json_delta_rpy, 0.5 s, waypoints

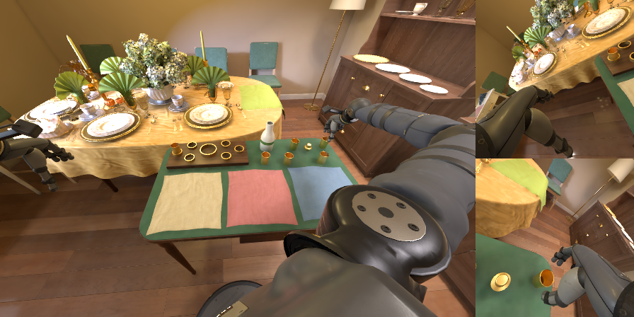R 344 -803 880, 0 1 -100, 63 -78 -1, 62, tips 15 8 124, 24 86 126, 6 85 125, -10 40 66, -22 39 60. L 641 160 1023, 0 0 -100, -97 26 0, 96, tips 15 12 123, 21 -106 124, 4 -106 125, -13 -107 122, -28 -104 102. Base. Head -38 45. Camera 114 -50 1357, 56 -43 -71, -61 -79 0

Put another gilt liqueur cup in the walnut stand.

{"right": {"position": {"x": 0.3, "y": 1.3, "z": -32.4}, "rotation": {"roll": -0.3, "pitch": -0.4, "yaw": 0.0}, "index": {"index_x": -0.7, "index_y": 0.3, "index_z": -0.8}, "middle": {"middle_x": 0.0, "middle_y": 0.2, "middle_z": 0.0}, "ring": {"ring_x": 0.0, "ring_y": 0.0, "ring_z": 0.1}, "little": {"little_x": 0.3, "little_y": 0.1, "little_z": -0.6}}, "left": {"position": {"x": 0.0, "y": 0.1, "z": 0.0}}, "base": {"forward": 0.1, "left": 0.0, "turn_left": 0.0}}
